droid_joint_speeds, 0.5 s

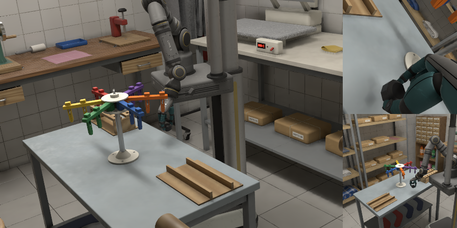R joints -40 35 30 133 -119 39 142, 236 337 73, 0 0 -100, 84 54 0, 17, tips 13 18 104, 12 59 105, 6 36 56. Torso joints 581. Base. Camera 685 2015 775, -25 -90 -35, -95 30 -9

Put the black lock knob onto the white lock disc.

[0.36, -0.68, 0.12, -0.22, 1.62, -0.43, -1.83, 0.97, 0.000, 0.000, 0.000, 0.000, 0.000, 0.000, 0.000, 0.001, -0.005, 0.000, 0.000, 0.000, 0.000]
